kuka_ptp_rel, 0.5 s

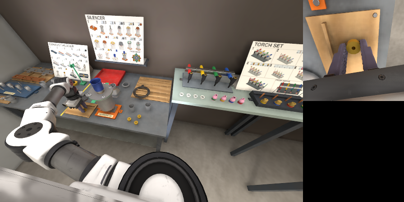R joints -87 93 105 58 79 80 -68, 583 564 30, 0 0 -100, -99 -13 0, 25. Torso joints 561. Base. Head 11 49. Camera 247 15 610, 65 13 -75, 20 -98 0

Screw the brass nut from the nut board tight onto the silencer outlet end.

PTP_REL {A1 -0.99, A2 6.58, A3 -3.24, A4 1.45, A5 -3.62, A6 5.87, A7 -2.43}
GRIP(0.0)
